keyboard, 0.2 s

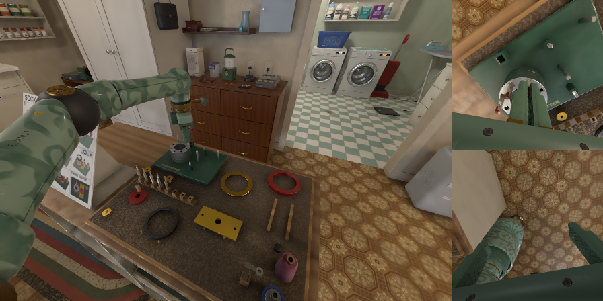R 447 237 23, 0 100 -1, 91 0 -41, 110. L -151 362 552, 0 100 0, 35 0 -94, 4. Base. Camera 469, 0 60 80, 100 0 0

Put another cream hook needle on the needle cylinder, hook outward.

L> f1 s1 x4
